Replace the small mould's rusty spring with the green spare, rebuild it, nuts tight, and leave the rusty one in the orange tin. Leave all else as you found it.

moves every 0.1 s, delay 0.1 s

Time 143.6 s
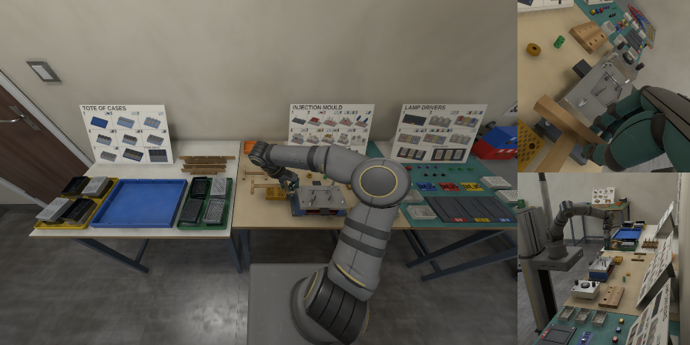C547 R524636349500600501600500497007t514527605i521547606m505548605e557562302 E500548

R479541470498498501500
R489549484
R496551494t501515495
R499549498
R500539500
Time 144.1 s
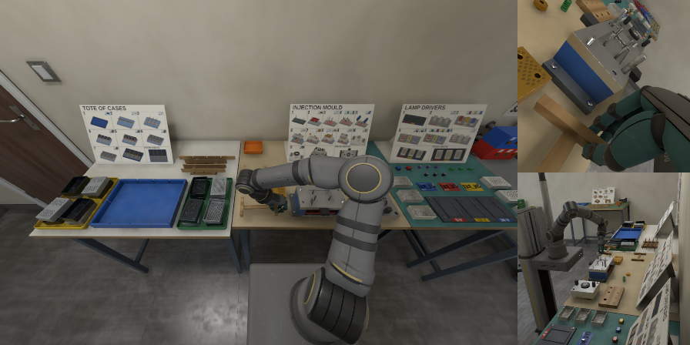C547 R517655339500600499600500500007t514527605i521547606m505548605e553569310 E500548

R501527500t501512497i498494498m500496498e498516513
R501514500t500504499i499498499m500499499e500510508
Rt500499500i500501500m500501500
Rt500499500i500501500m500501500
Rt501498500i500502500m500502500
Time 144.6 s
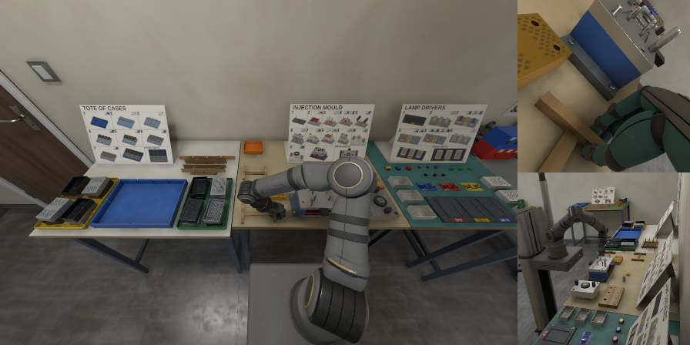C547 R517664338500600499600500500010t513526605i520548606m505549605e552574314 E500548

Rt501498500i500502500m500502500
Rt500495500i500507500m500506500
Rt499493499i500511499m500508500
Rt499496499i500509499m500507500
hold
Rm500502500
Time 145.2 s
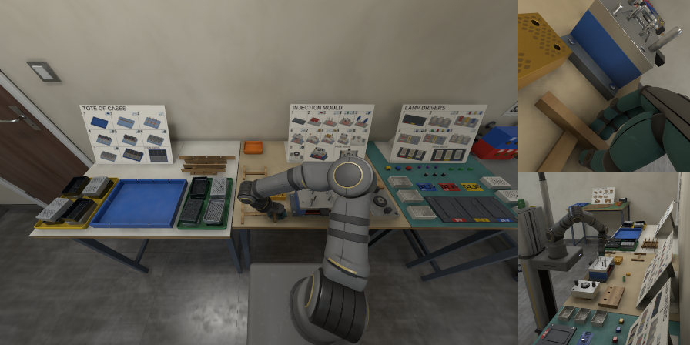C547 R517664338499600499600501500026t513520604i520558605m505557605e552573314 E500548

hold
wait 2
R500494500
R500487500500499500500t500497500i500502500m500503500
R501476502500497500500
R501468506500492499500
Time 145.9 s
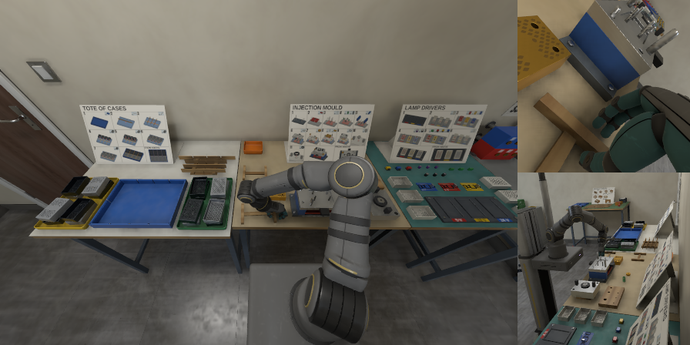C547 R517662338499600499600501500029t513519604i520560605m505560605e553571312 E500548

R501465516500479500500
R500466525500465500500
R501467532500455500500
R501467536501450500500e523486473
R501467537501449500500e528491473
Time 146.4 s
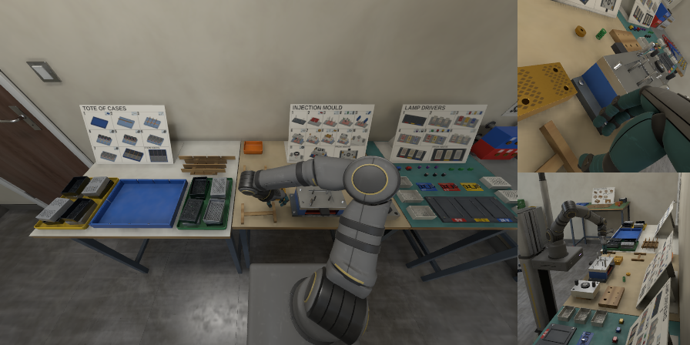C547 R517647348500600499591501542032t513517604i520561605m505562605e558563302 E500548

R501467537501448500500e533497475
R501467537501448500500e536503478
R501467536501449500500e537510483
R501470533501454500500e535516489
R501474529501461500500e529519495
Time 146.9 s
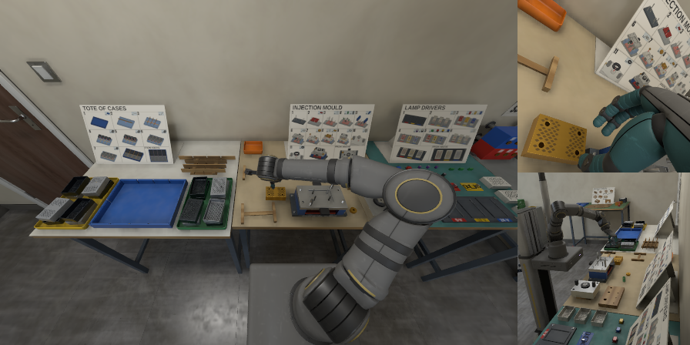C547 R517633363501600499535500594032t513517604i520561605m505562605e573565294 E500548

R501482522501471501500
R501488515501481501500
hold
R500497503500496500500
hold
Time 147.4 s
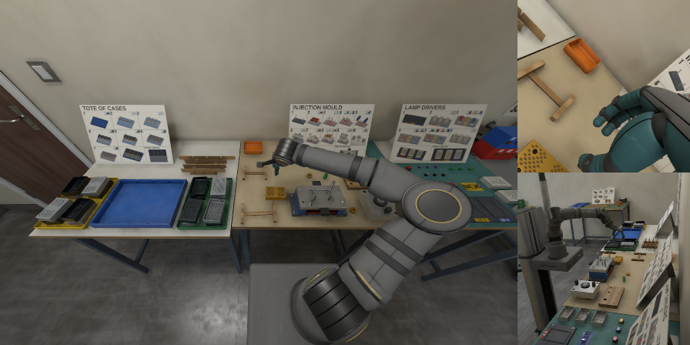C547 R517626371500600501501499600032t513517604i520561605m505562605e579570293 E500548

hold
hold
hold
B497495500
B491487500
B484478500
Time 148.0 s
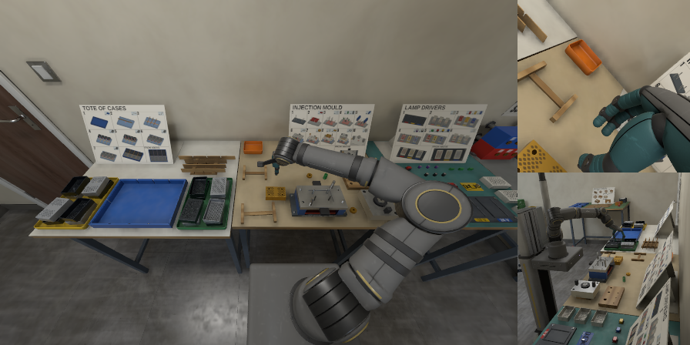C547 R517626371501600500500500600032t513517604i520561605m505562605e581570292 E500548

R503499498 B477470500
B471462500
B467455500
B464450500
B461447500
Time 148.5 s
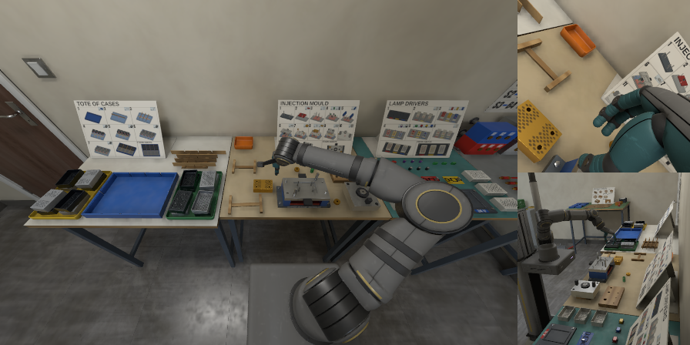C547 R517626371500600500500500600032t513517604i520561605m505562605e582570291 E500548

B459445500
B458444500
B459445500
B462447500
B465452500
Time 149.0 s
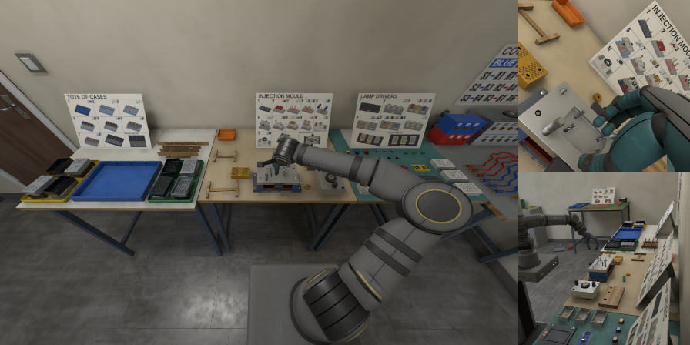C547 R517626371500600500500500600032t513517604i520561605m505562605e581570292 E500548

B469458500
B474465500
B480473500
B487482500
hold
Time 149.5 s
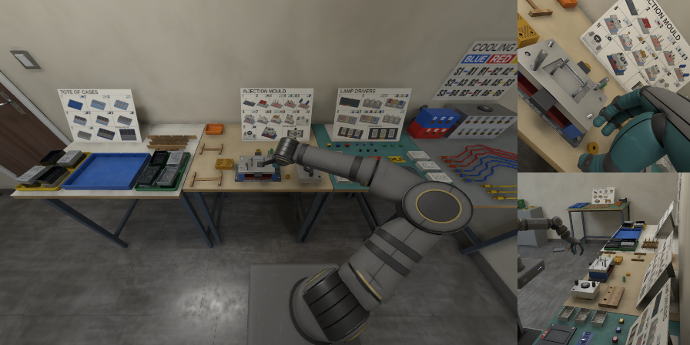C547 R517626371500600501500499600032t513517604i520561605m505562605e579570294 E500548

hold
hold
hold
hold
R501499500
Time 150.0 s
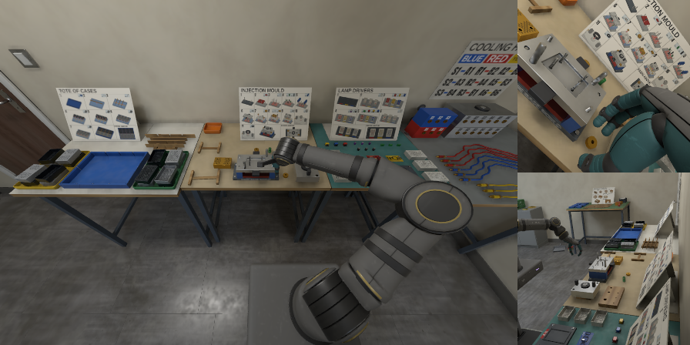C547 R517626371500600500500500600032t513517604i520561605m505562605e579570294 E500548

R502495501501500499500
R507487502504501498500
R512475503507501496500
R518464504511501494500e497483477
R522453503514501490500e493477469
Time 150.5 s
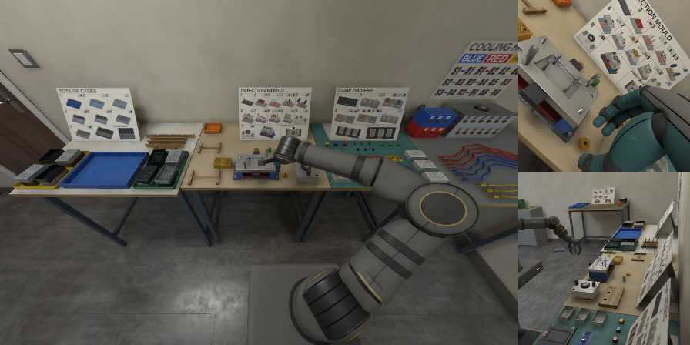C547 R520620372503600506501494600032t513517604i520561605m505562605e579567289 E500548

R524446500516501485500e487472463
R523441497518500479500e480470460
R519439493518498470500e471469458
R514441491517496459500e460469459
R505446490515494446500e448470464
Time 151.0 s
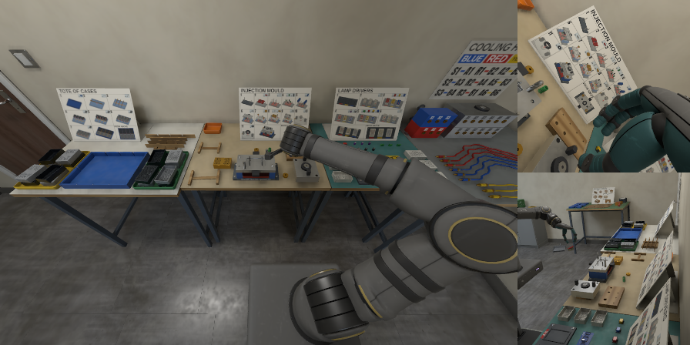C547 R530595372532590531494470595032t513517604i520561605m505562605e569554272 E500548

R494455491510492433500e437474473
R482470494504491422500e429480485
R470489500498491415500e425487499
R461511506492491414500
R457535512486491416500e433504529
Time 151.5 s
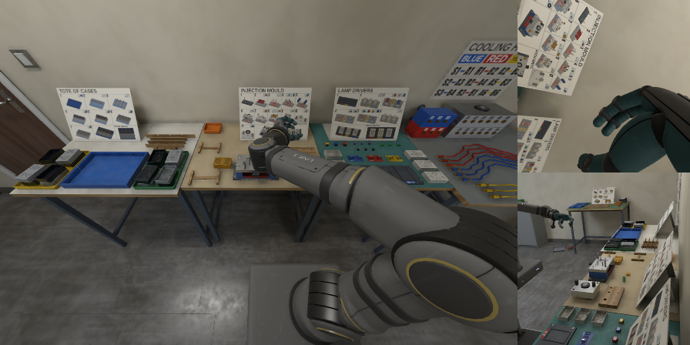C547 R526578369587513547454492588032t513517604i520561605m505562605e540546267 E500548

R457557514482490421500e442512540
R462577514478489428500e454518549
R466588510476487437500e467523553
R472592503476486447500e479526554
R477590497477485456500e490527552
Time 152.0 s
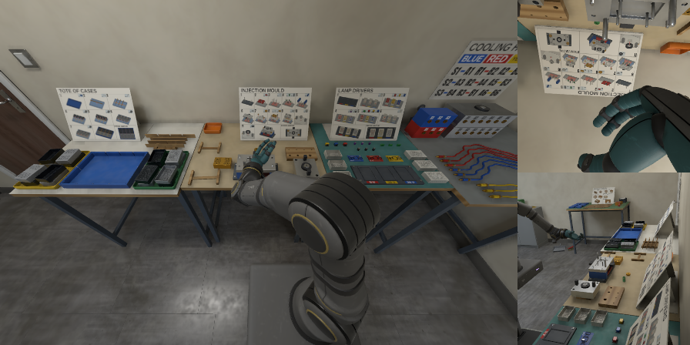C547 R507604375549445568473564572032t513517604i520561605m505562605e520554287 E500548

R481583491479485465500e498527547
R484571487482486474500e505526541
R486557485485488481500e508523533
R489542487488490487500e510518526
R492529490491492491500e508513518
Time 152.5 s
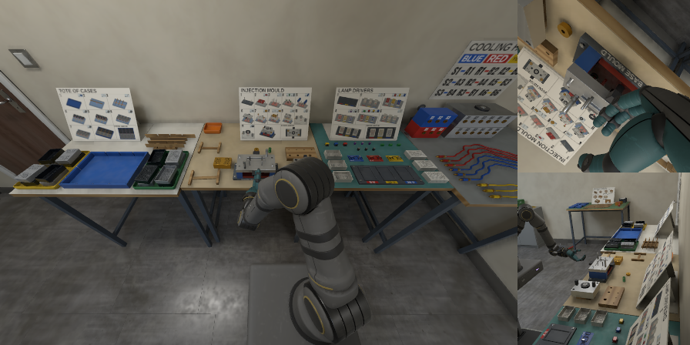C547 R498637371508454588497588547032t513517604i520561605m505562605e521565304 E500548

R495517493495495495500e506508511
hold
R500502499
R501500500499500500500
hold
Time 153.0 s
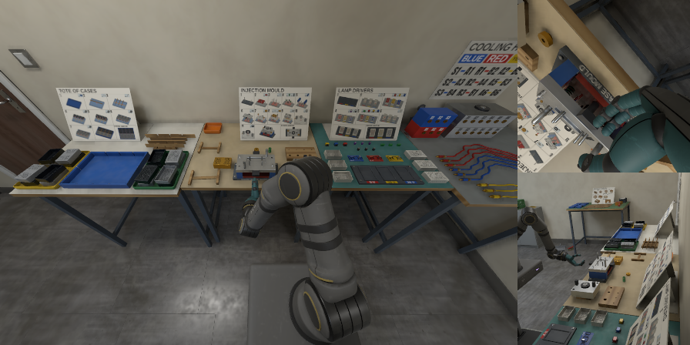C547 R495643369500459591500591541032t513517604i520561605m505562605e523567307 E500548

hold
R501503503502500500500
R501507507503500500500
R501514512506500500500
R501519515507500500500
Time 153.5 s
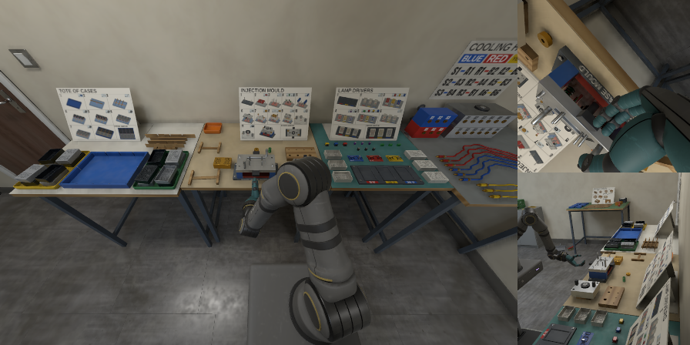C547 R496645370500457590500590543032t513517604i520561605m505562605e522570310 E500548

R501519515507500500500
R501514511505500500500
R501507506
R501503502
hold
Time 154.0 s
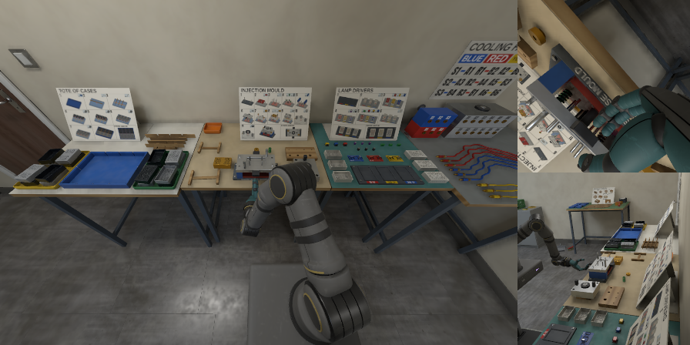C547 R496651375500450587501587550032t513517604i520561605m505562605e519578315 E500548

R501500500
hold
R501500501
R502499505
R503499510
R503499516501500501500
R502500520
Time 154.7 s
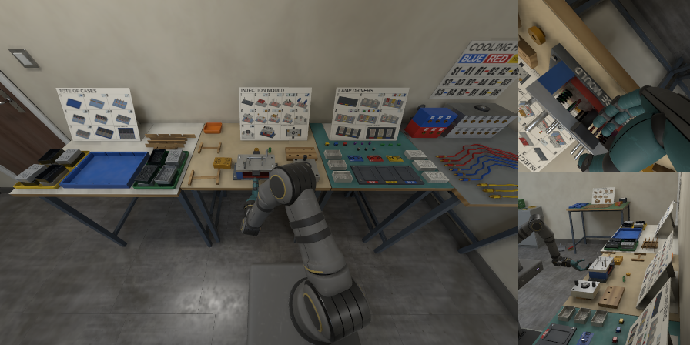C547 R496651377500450587500587550032t513517604i520561605m505562605e519578315 E500548

R502500522
R501500522
R501500519
R501500515
R501499509
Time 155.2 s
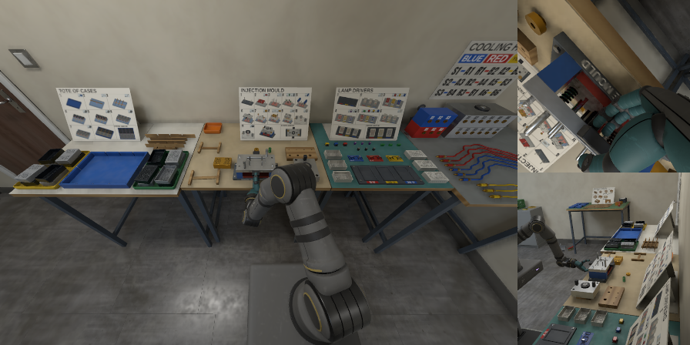C547 R496651386501449586500586551032t513517604i520561605m505562605e520580316 E500548

hold
R501499502
R501500501t500502500i500498500m500497500
Rt500504500i500496500m500495500
Ri500496500
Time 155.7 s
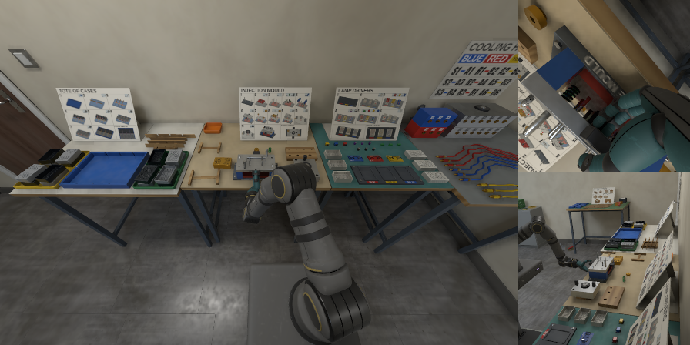C547 R496651388501450586500586550029t513518604i520560605m505559605e520580317 E500548

Rt500504500i500496500m500495500
Ri500496500m500495500
Rt500503500i500496500m501500500
Ri500496500
Rt500503500i499500500m500501499
Ri499498500m500496499
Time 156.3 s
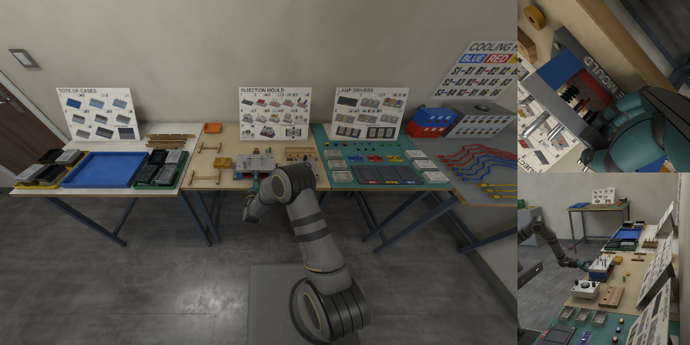C547 R496651387501450586500586550020t513523604i520556606m506556605e520580317 E500548

Rt501512497i498493498m499492498
Rt502520493i498487496m499488496
Rt502523491i498487495m499487494
R501499500500500500500i499487495m499486494
hold
Ri499488496
hold
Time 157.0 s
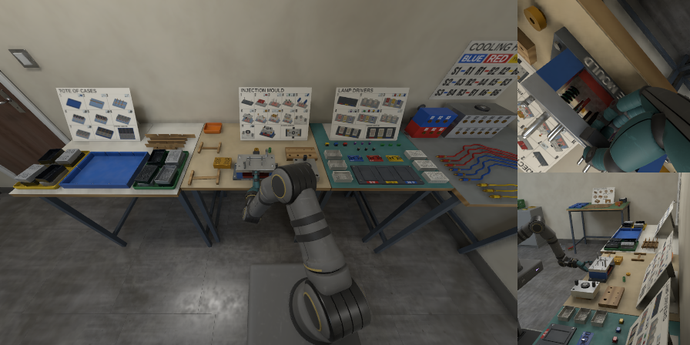C547 R497651387501451587500587549016t513525603i520553605m505555605e520580316 E500548

hold
R500497500
R500495500
R500493500
R501492500
hold
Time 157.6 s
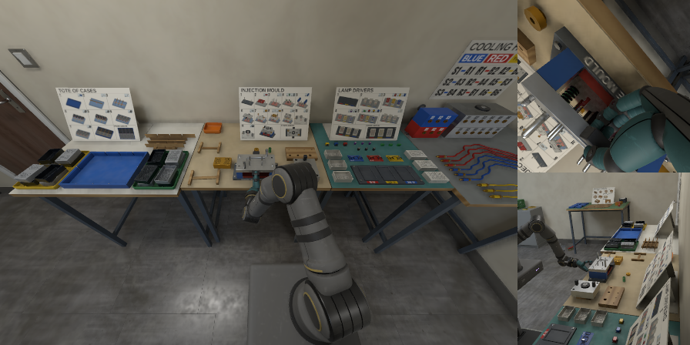C547 R496650387500452588500588548016t513526603i521554605m505556605e521579315 E500548

hold
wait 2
R501495501503500500500
R501493502504500501500
R501492502
R501488502504500501500t502520493m500485494e503499501
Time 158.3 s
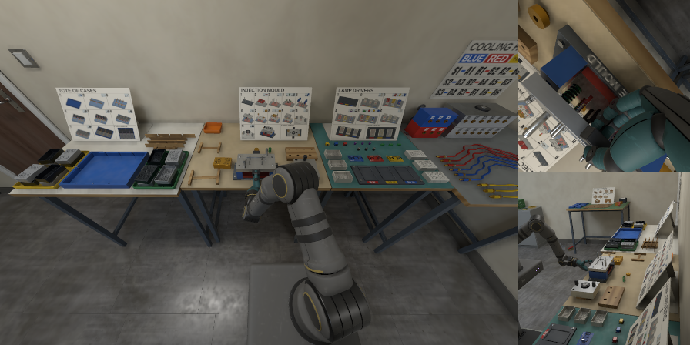C547 R497649387501451587500587549016t513526603i521554605m505556605e521578315 E500548

R501485501
R501483501
R501485501
R501488501
R501491501
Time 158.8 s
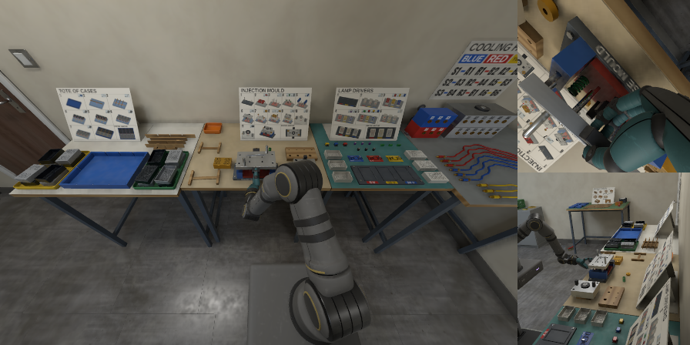C547 R496645387501450587499587550017t513526603i521554605m506556605e522575314 E500548

hold
hold
hold
R501495501503500501500
R500493501503500502500
R500489501
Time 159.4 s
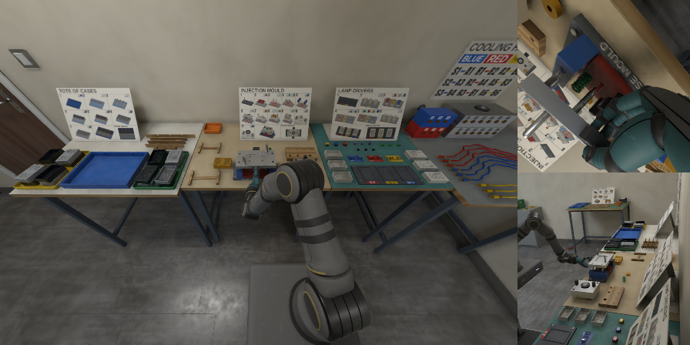C547 R496644387501450587498586550017t513526604i521554605m506556605e523574313 E500548

R501486500
R501484500
R501485500
R501488500
hold
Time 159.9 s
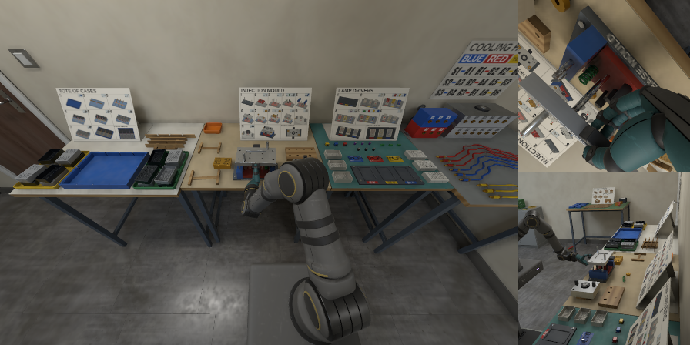C547 R496639387501450586498586550017t513526603i521554605m506557605e524571311 E500548

hold
hold
R501497500503500500500
R501497500504500500500
R501494500
R500490500
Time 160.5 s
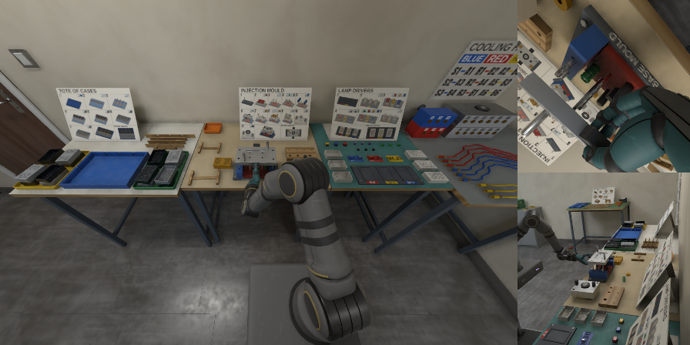C547 R496639387502449586498586551017t513526603i521554605m506557605e523571311 E500548

R495486499
R485486496
R471488493
R458492490503499500500
R450495489
